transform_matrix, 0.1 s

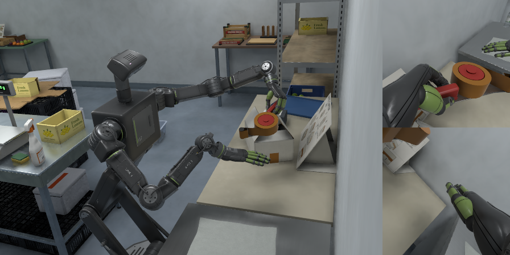R 570 0 1002, 28 14 -95, 86 40 31, 30, tips 55 104 74, 27 143 96, 5 153 102, -18 145 98, -40 123 85. L 598 336 1130, -21 -43 -88, -90 43 1, 15, tips 15 -30 124, 19 -62 126, 4 -60 126, -12 -53 121, -27 -56 108. Base. Camera 988 -1272 1845, -41 81 -42, 91 41 -9
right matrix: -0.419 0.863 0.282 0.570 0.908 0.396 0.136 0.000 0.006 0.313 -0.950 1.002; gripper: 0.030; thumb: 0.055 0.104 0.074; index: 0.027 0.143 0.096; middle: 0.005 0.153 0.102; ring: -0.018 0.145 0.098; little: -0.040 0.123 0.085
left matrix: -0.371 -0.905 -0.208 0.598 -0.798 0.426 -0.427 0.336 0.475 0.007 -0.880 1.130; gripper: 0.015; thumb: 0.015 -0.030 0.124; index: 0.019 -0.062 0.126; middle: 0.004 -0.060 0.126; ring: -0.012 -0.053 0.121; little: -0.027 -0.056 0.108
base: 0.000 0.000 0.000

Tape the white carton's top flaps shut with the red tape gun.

right matrix: -0.418 0.864 0.281 0.571 0.908 0.396 0.134 0.001 0.004 0.312 -0.950 1.002; thumb: 0.056 0.104 0.074; index: 0.027 0.144 0.096; ring: -0.018 0.145 0.097
left matrix: -0.371 -0.905 -0.208 0.598 -0.793 0.426 -0.436 0.337 0.483 0.004 -0.876 1.130; gripper: 0.001; thumb: 0.016 -0.069 0.106; index: 0.020 -0.037 0.115; middle: 0.005 -0.048 0.119; ring: -0.012 -0.050 0.119
base: 0.004 0.042 0.044
